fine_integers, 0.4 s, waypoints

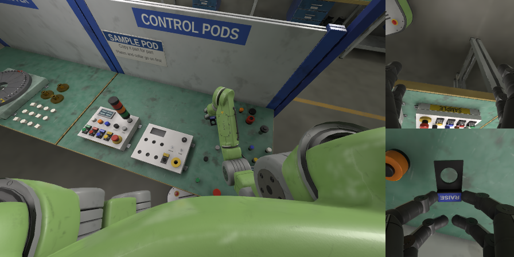R 511 -204 104, 30 -1 -95, 0 100 -1, 30, tips 19 -23 146, 18 23 146, -18 10 142, -18 -10 142. L 151 576 124, 31 -9 -95, 28 96 0, 126, tips 18 74 147, 18 -74 147, -18 -74 147, -18 74 147. Base. Head -10 62. Camera 95 -10 760, 46 -8 -88, -18 -98 0
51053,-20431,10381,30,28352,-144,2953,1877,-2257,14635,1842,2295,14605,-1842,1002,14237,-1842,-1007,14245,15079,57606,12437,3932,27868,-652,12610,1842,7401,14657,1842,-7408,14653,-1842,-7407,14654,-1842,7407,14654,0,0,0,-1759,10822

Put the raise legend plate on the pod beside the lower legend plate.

46819,-6341,10887,3247,27933,-556,1483,1877,-1340,14367,1842,960,14253,-1842,973,14224,-1842,-977,14232,15063,57614,12430,3933,27847,-646,12610,1842,7401,14656,1842,-7410,14652,-1842,-7410,14652,-1842,7409,14653,-10,-7,0,-1755,10821
